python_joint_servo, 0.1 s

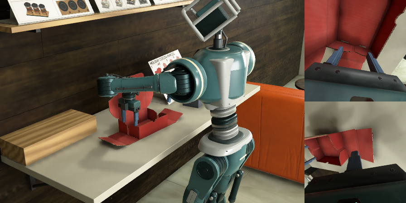R joints 71 58 -84 99 98 -64 35, 464 -215 103, 3 42 -91, 1 -91 -42, 0. L joints 83 33 -101 97 82 -76 -22, 454 119 83, 1 0 -100, -100 -3 0, 71. Torso joints 476. Base. Camera -780 1362 830, 62 -71 -34, -76 -65 -1
right.servo_j([1.233, 1.012, -1.470, 1.720, 1.703, -1.120, 0.611])
right.gripper.move(0.000)
left.servo_j([1.452, 0.567, -1.763, 1.701, 1.432, -1.325, -0.384])
left.gripper.move(0.071)
torso.move(0.476)
base.move(0.000, 0.000, 0.000)

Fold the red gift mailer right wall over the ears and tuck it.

right.servo_j([1.152, 1.054, -1.436, 1.569, 1.874, -1.117, 0.350])
left.servo_j([1.443, 0.569, -1.771, 1.705, 1.419, -1.315, -0.381])
